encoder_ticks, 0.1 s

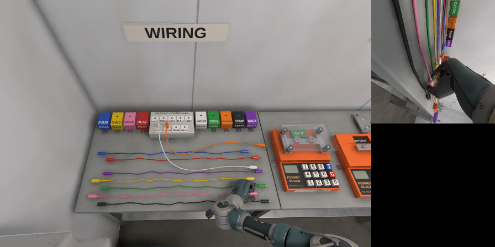R joints 71 85 -125 125 -10 -81 66, 350 -463 11, -1 -79 -61, 100 0 0, 12, tips 14 28 124, 15 66 125, 6 44 74, -10 40 66, -22 39 60. Torso joints 687. Base. Camera 114 -176 910, 54 -2 -84, -2 -100 1
2853,3012,626,3472,1939,1132,2795,12,14,28,124,15,66,125,6,44,74,-10,40,66,-22,39,60,687,0,0,2048

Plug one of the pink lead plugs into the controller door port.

2850,3011,624,3465,1936,1137,2800,13,15,27,124,15,66,125,6,44,74,-10,40,66,-21,39,59,687,0,0,2048
